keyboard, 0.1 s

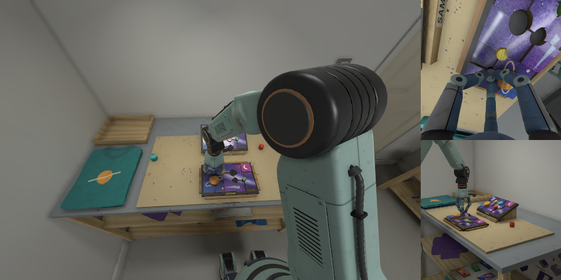R 18 609 359, 1 100 0, 1 0 -100, 11, tips 0 -13 147, 11 6 147, -13 7 146. Base. Camera 678, 0 74 68, 100 0 0

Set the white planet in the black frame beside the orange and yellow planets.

> f3 x11
